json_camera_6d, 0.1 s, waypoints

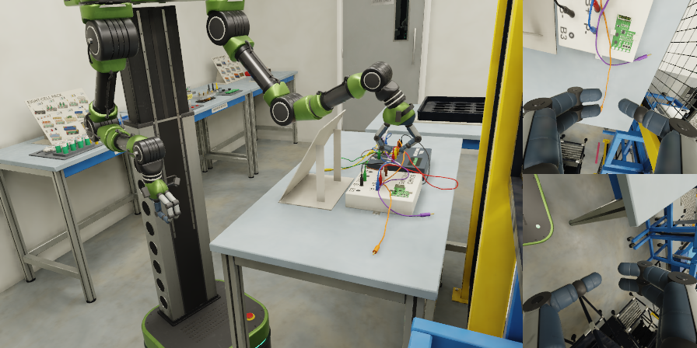R -282 151 1297, 44 90 -7, 54 -32 -78, 20, tips 0 -19 129, 12 18 130, -12 18 131. L 406 -65 1252, 2 95 33, 94 9 -32, 20, tips 0 19 129, 12 -18 131, -12 -18 130. Base. Camera 1505, -7 -93 -36
{"right": {"position": [-0.282, 0.151, 1.297], "rotation": [0.720, -0.302, 0.625, 0.539, -0.324, -0.778], "gripper": 0.020, "thumb": [0.000, -0.019, 0.129], "index": [0.012, 0.018, 0.130], "middle": [-0.012, 0.018, 0.131]}, "left": {"position": [0.406, -0.065, 1.252], "rotation": [0.336, -0.313, 0.888, 0.942, 0.094, -0.323], "gripper": 0.020, "thumb": [0.000, 0.019, 0.129], "index": [0.012, -0.018, 0.131], "middle": [-0.012, -0.018, 0.130]}, "base": [0.000, 0.000, 0.000]}

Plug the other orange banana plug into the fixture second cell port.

{"right": {"position": [-0.283, 0.150, 1.298], "rotation": [0.719, -0.299, 0.627, 0.539, -0.329, -0.776], "gripper": 0.021, "thumb": [0.000, -0.019, 0.129], "index": [0.012, 0.019, 0.131], "middle": [-0.012, 0.018, 0.131]}, "left": {"position": [0.404, -0.067, 1.253], "rotation": [0.335, -0.312, 0.889, 0.942, 0.092, -0.322], "gripper": 0.021, "thumb": [0.000, 0.020, 0.129], "index": [0.012, -0.018, 0.131], "middle": [-0.012, -0.018, 0.130]}, "base": [0.011, -0.053, -0.169]}
